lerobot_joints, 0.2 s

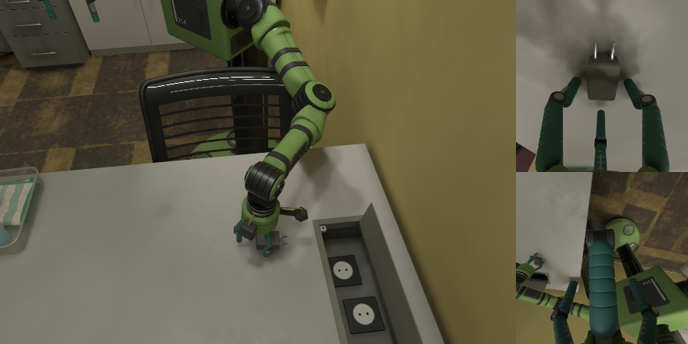R joints 148 -5 -128 53 -23 102 -136, 444 15 1175, 0 0 -100, 0 -100 0, 102. L joints 40 63 -27 68 69 -94 -28, 470 525 770, 6 -7 -100, 35 93 -5, 72. Torso joints 620. Camera 812 835 1578, -48 -42 -77, -63 77 -3
{"right_j1.pos": 147.7, "right_j2.pos": -5.1, "right_j3.pos": -127.6, "right_j4.pos": 52.6, "right_j5.pos": -22.7, "right_j6.pos": 101.8, "right_j7.pos": -135.9, "right_grip.pos": 100, "left_j1.pos": 39.6, "left_j2.pos": 62.7, "left_j3.pos": -26.5, "left_j4.pos": 67.9, "left_j5.pos": 69.2, "left_j6.pos": -93.7, "left_j7.pos": -28.5, "left_grip.pos": 70, "t1.pos": 620.1}

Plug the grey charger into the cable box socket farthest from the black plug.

{"right_j1.pos": 147.7, "right_j2.pos": -5.2, "right_j3.pos": -127.6, "right_j4.pos": 52.6, "right_j5.pos": -22.7, "right_j6.pos": 101.8, "right_j7.pos": -135.9, "right_grip.pos": 100, "left_j1.pos": 39.6, "left_j2.pos": 62.7, "left_j3.pos": -26.5, "left_j4.pos": 67.8, "left_j5.pos": 69.2, "left_j6.pos": -93.7, "left_j7.pos": -28.5, "left_grip.pos": 31, "t1.pos": 620.1}
